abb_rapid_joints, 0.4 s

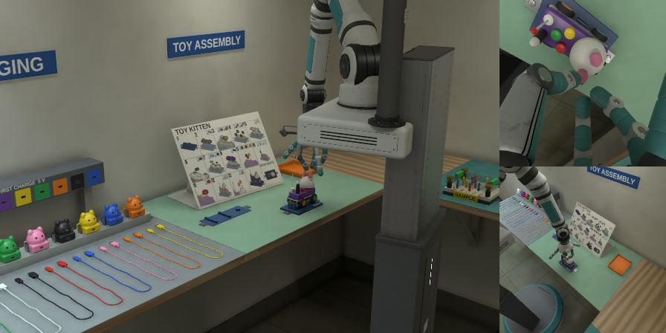R joints 48 44 122 1 13 75, 336 -301 148, 0 0 -100, -54 -84 0, 17, tips 0 -16 146, 110 -36 132, 10 13 147, -10 14 147, -110 -36 132. Torso joints 871. Base. Camera -467 1634 811, 45 -84 -30, -88 -48 0
MoveAbsJ [47.6,44.1,122.3,0.5,13.5,74.8], vmax, fine, tool0;
g_MoveTo 17.4;
Set_thumb [0.0,-16.5,146.2];
Set_index [109.7,-35.6,131.6];
Set_middle [9.6,13.4,146.8];
Set_ring [-9.7,14.1,146.6];
Set_little [-110.1,-35.8,131.7];
Set_torso [870.7];
Set_base [0.0,0.0,0.0];

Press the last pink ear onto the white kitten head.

MoveAbsJ [47.7,40.0,123.9,0.5,16.0,74.8], vmax, fine, tool0;
g_MoveTo 43.5;
Set_thumb [0.0,-31.1,146.5];
Set_index [112.4,-36.3,129.7];
Set_middle [18.2,25.0,146.6];
Set_ring [-18.2,25.5,146.5];
Set_little [-112.1,-36.5,130.1];
Set_base [-0.1,0.0,0.0];
